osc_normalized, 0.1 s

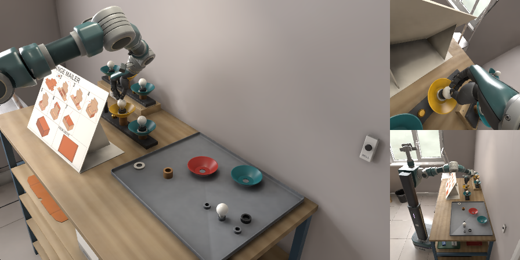R 374 -578 149, 1 1 -100, 81 59 1, 0, tips 16 42 122, 23 57 126, 6 57 125, -10 40 66, -22 39 60. Base. Camera -913 -231 787, 75 -41 -52, -46 -89 3

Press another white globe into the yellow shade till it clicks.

[0.007, -0.005, 0.021, 0.000, 0.000, 0.000, 0.24, 0.000, -0.015, -0.001, 0.000, 0.000, 0.000, 0.000, 0.000, 0.000, 0.000, 0.000, 0.000, 0.000, 0.000, 0.000, 0.000, 0.000, 0.000]
